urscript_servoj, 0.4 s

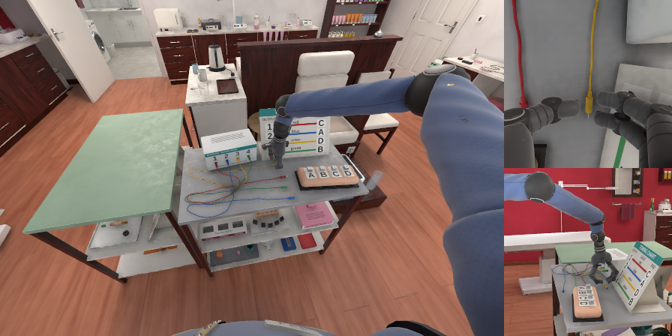R joints 93 27 -114 86 -61 -3 140, 888 -144 31, 16 2 -99, 97 16 16, 19, tips 0 -22 158, 15 20 160, -15 20 160. Torso joints 783. Base. Camera 140 -7 751, 70 -1 -72, -2 -100 0
servoj([1.6244, 0.4778, -1.9964, 1.5046, -1.0696, -0.0601, 2.4365])
rq_move(224)
set_thumb([0.000, -0.022, 0.158])
set_index([0.015, 0.020, 0.160])
set_middle([-0.015, 0.020, 0.160])
set_torso([0.783])
set_base([0.000, 0.000, 0.0000])

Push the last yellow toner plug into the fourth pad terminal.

servoj([1.5998, 0.4790, -2.0137, 1.5064, -1.0200, -0.1036, 2.4349])
rq_move(223)
set_base([0.000, 0.000, -0.0001])
